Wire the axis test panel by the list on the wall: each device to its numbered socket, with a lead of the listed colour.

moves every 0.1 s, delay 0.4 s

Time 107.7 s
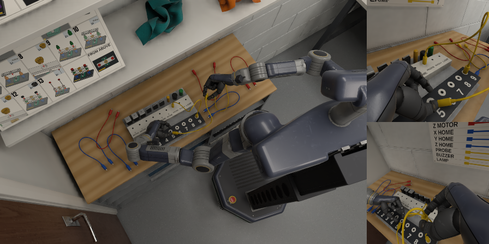C571 R525796382452570447426500567002t515535624i516558625m507545563r490543556l478541551e643782413 L482845358569572512509508401009t516471624i517438626m507456564r490458557l478458552e521804313

L502491498496496499500l501500502
Li499500500m500500501
Ll500500502
hold
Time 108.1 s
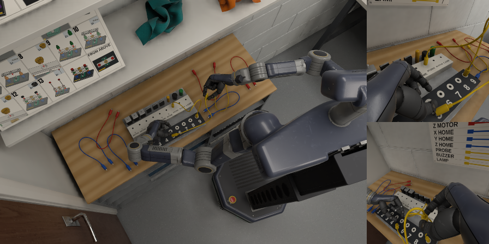C571 R525796382452570447426500567002t515535624i516558625m507545563r490543556l478541551e643782413 L482842358569572513515503401008t515470624i516437626m507456573r490460564l478460556e523806312

hold
hold
Lt500502500i500498500l500500501
hold
hold
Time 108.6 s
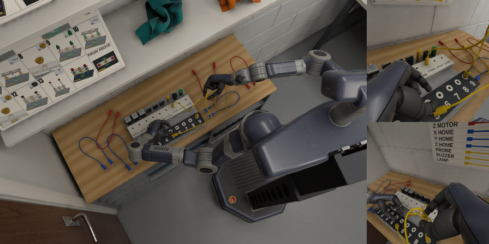C571 R525796382452570447426500567002t515535624i516558625m507545563r490543556l478541551e643782413 L482840357569571513518501402008t515470624i515436626m507457574r490460566l479461559e524806312

hold
R499497500501500500500
R489488500504499498500t503517494i503484494
R479480499508499496500
R476478497512498494500
R478480497515498492500
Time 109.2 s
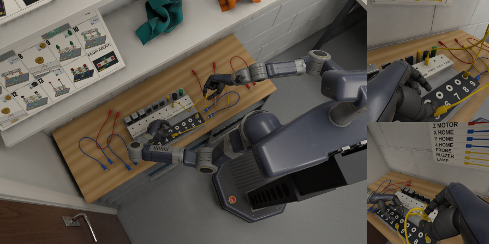C571 R525796382452570447426500567002t515535624i516558625m507545563r490543556l478541551e643782413 L482840357569571513518501402011t515472624i515435626m507456574r490460566l478461560e524806312

R482481497516498492500
R484482497516498493500e469464494
R485483497517497493500
R485484497517497493500
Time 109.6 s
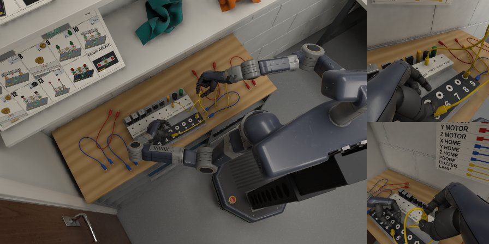C571 R516789382458580456424496565002t516535624i517558626m507545563r490543556l478541551e632772414 L482840357569571513518501402011t515472624i515435626m507456574r490460566l478461560e524806312

R485485497517498494500
R485485496517498494500
R486486496517498494500
R487486496517497494500 L501498499
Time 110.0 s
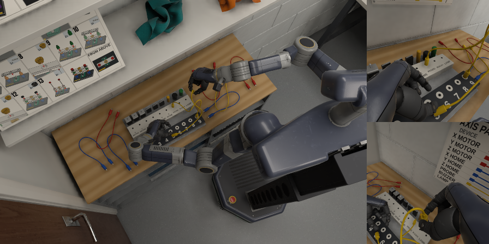C571 R509782382470592476421490560002t516535624i517558626m507545563r490543556l478541551e618757412 L482840357569571513518501402011t515472624i515435626m507456574r490460566l478461560e524806312

R486486496518497495500 L498497499
R486486496518498495500 L494496498
R486485495517498496500 L493496498e489493496
R485484494518498496500 L492495498
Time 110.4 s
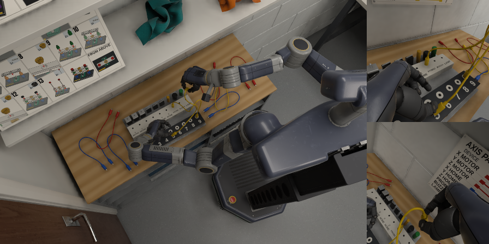C571 R502777382480598500418483554002t516535624i517558626m507545563r490543556l478541551e606746404 L482840357569571513518501402011t515472624i515435626m507456574r490460566l478461560e524806312

R485484491518497496500 L491495497
R486483488517497497500 L490494497
R487482488515498498500 L488493497
R488482488512499498500 L487493497
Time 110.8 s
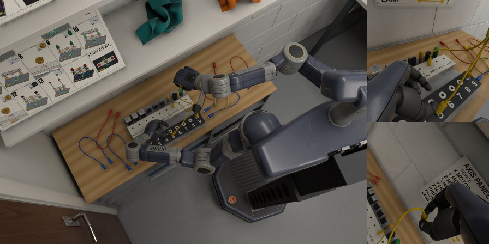C571 R496771381487596525414476546002t516535624i517558626m507545563r490543556l478541551e598738392 L479839357569571513518501402011t515472624i515435626m507456574r490460566l478461560e522805311

R490484491507499499500 L488494497
R493489493 L490494498
R498495497 L495496499
R501498499
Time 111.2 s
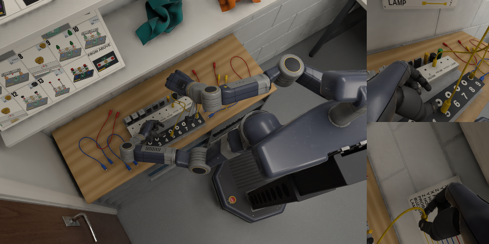C571 R489763378491588547411471536002t516535624i517558626m507545563r490543556l478541551e591734377 L474837356569571513518501402011t515472624i515435626m507456574r490460566l478461560e517801311

hold
hold
L501499499
hold
